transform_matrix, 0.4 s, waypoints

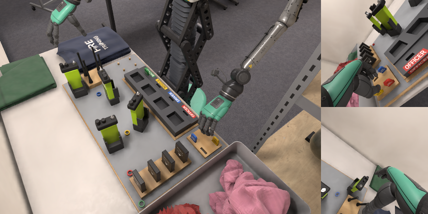R 572 21 286, 0 0 -100, 100 0 0, 96, tips 15 -12 123, 21 106 124, 4 106 125, -13 107 122, -28 104 102. L 293 558 87, 10 22 -97, -99 7 -9, 23, tips 14 -28 125, 21 -66 126, 4 -66 125, -12 -66 122, -27 -68 109. Base. Camera 698 825 786, -35 -51 -79, -82 57 0
right matrix: 0.000 1.000 0.000 0.572 1.000 0.000 0.000 0.021 0.000 0.000 -1.000 0.286; gripper: 0.096; thumb: 0.015 -0.012 0.123; index: 0.021 0.106 0.124; middle: 0.004 0.106 0.125; ring: -0.013 0.107 0.122; little: -0.028 0.104 0.102
left matrix: -0.043 -0.994 0.104 0.293 -0.973 0.066 0.220 0.558 -0.226 -0.092 -0.970 0.087; gripper: 0.023; thumb: 0.014 -0.028 0.125; index: 0.021 -0.066 0.126; middle: 0.004 -0.066 0.125; ring: -0.012 -0.066 0.122; little: -0.027 -0.068 0.109
base: 0.000 0.000 0.000

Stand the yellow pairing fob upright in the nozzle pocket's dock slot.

left matrix: -0.048 -0.994 0.095 0.290 -0.968 0.070 0.239 0.598 -0.245 -0.081 -0.966 0.075; index: 0.021 -0.065 0.126; little: -0.028 -0.068 0.109
